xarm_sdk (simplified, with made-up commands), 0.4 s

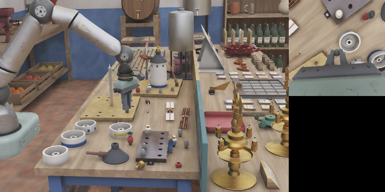R 557 111 106, 0 0 -100, -48 -88 0, 16. Base. Camera 795 -1416 647, -10 95 -31, 99 10 -3
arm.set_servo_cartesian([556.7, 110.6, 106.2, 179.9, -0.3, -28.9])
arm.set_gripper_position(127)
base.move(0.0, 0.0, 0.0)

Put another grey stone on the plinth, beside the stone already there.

arm.set_servo_cartesian([496.3, 190.4, 87.5, 180.2, -0.2, -20.8])
arm.set_gripper_position(3)
base.move(-0.1, 0.0, 0.0)
